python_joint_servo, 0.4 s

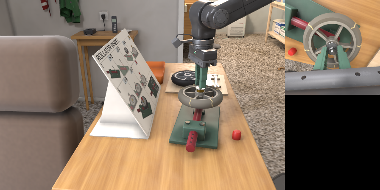R joints -6 45 66 0 69 1, 650 0 127, 0 0 -100, 9 -100 0, 21. Torso joints 427. Camera 952 790 457, -12 -91 -41, -99 15 -4
arm.servo_j([-0.110, 0.780, 1.159, 0.000, 1.204, 0.017])
arm.gripper.move(0.021)
torso.move(0.427)

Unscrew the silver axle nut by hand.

arm.servo_j([-0.110, 0.780, 1.158, 0.002, 1.207, 0.876])
